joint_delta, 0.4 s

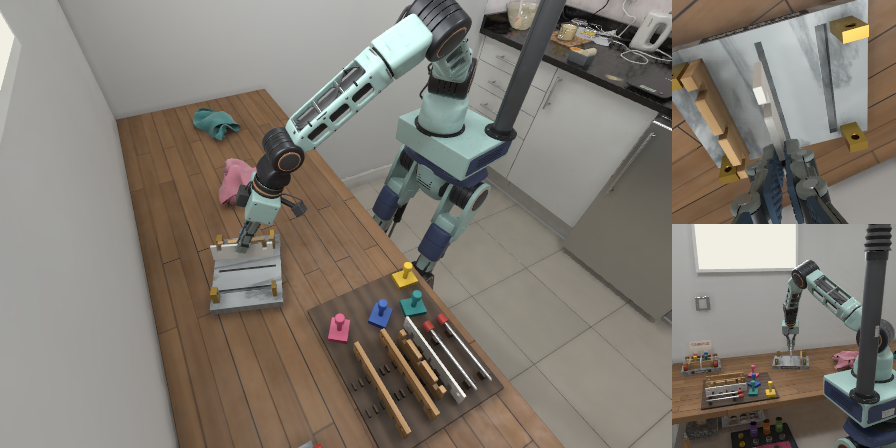R joints -29 51 -35 87 25 29 18, 696 1 121, 37 -20 -91, 47 88 0, 5. Torso joints 403. Camera 855 566 765, -42 -55 -72, -80 60 2

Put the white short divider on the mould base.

R497529497491515491502495
